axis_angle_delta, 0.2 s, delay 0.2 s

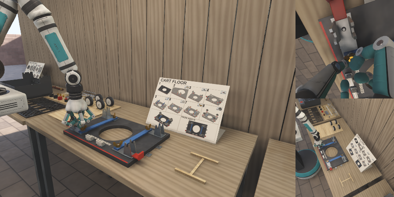R 338 -206 61, 0 0 -100, 34 -94 0, 24, tips 0 6 142, 26 -8 108, 16 22 109, -16 22 108, -26 -8 109. Base. Camera -150 -1007 464, 77 57 -28, 60 -80 1

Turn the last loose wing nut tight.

position: 3.1 0.7 -0.1; rotation: 0.37 0.91 0.17 0.2; gripper: 2.2; thumb: 0.0 -0.9 0.6; index: 0.0 0.0 -0.1; middle: 0.0 0.0 0.0; ring: 0.0 0.0 0.0; little: 0.0 0.0 0.1
base: 0.0 0.0 0.0
